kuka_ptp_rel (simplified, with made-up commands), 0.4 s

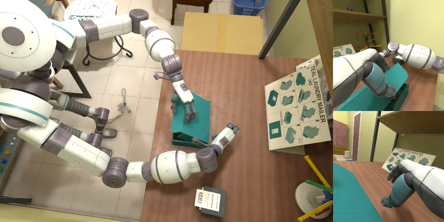R joints 82 18 -24 67 74 -57 -23, 973 -67 856, 11 53 -84, 75 51 41, 65, tips 21 15 153, 30 101 155, 6 101 154. L joints 100 44 -67 109 75 -42 33, 741 -39 960, -5 -53 -85, -79 54 -29, 66, tips 21 -15 153, 30 -102 155, 6 -101 154. Torso joints 352. Base. Camera 750 -447 1881, -8 41 -91, 99 12 -3

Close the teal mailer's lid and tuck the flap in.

R: PTP_REL {A1 -1.68, A2 -1.21, A3 -1.41, A4 3.62, A5 -3.24, A6 1.45, A7 4.02}
R: GRIP(65.8)
L: PTP_REL {A1 -1.17, A2 -0.62, A3 -0.64, A4 -1.44, A5 -1.97, A6 2.15, A7 -1.72}
L: GRIP(65.5)
